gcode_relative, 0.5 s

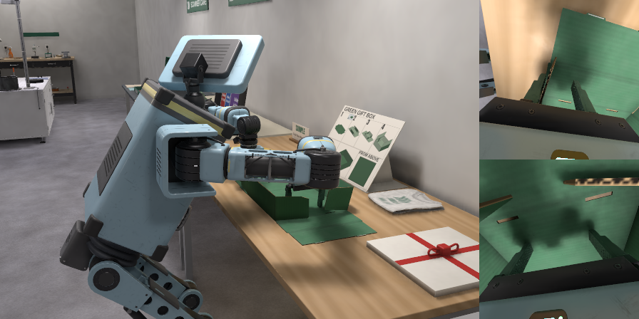R 492 -69 816, 0 14 -99, -100 0 0, 110. L 387 209 845, -1 -1 -100, 100 1 -1, 51. Base. Camera -182 -1409 1404, 30 91 -27, 95 -32 -1

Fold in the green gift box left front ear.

T2 G91 G1 X45.3 Y-20.2 Z0.1 A0.0 B0.0 C0.0 S50.4
